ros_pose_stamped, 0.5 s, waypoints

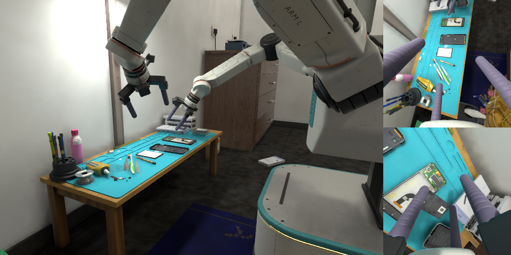R 764 -259 359, 54 14 -83, 80 22 56, 75. L 637 148 536, 27 -68 -68, -94 -34 -3, 116. Camera 137 817 652, 43 -87 -24, -89 -45 1
right_pose: {position: {x: 0.7644, y: -0.2588, z: 0.3591}, orientation: {x: 0.582, y: 0.758, z: 0.231, w: 0.181}}
right_gripper: {position: 0.0748}
left_pose: {position: {x: 0.6372, y: 0.1484, z: 0.5364}, orientation: {x: 0.747, y: -0.530, z: 0.336, w: 0.219}}
left_gripper: {position: 0.1160}

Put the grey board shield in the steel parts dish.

right_pose: {position: {x: 0.7232, y: -0.3459, z: 0.3526}, orientation: {x: 0.584, y: 0.744, z: 0.257, w: 0.199}}
right_gripper: {position: 0.0726}
left_pose: {position: {x: 0.6373, y: 0.1485, z: 0.5362}, orientation: {x: 0.747, y: -0.530, z: 0.336, w: 0.218}}
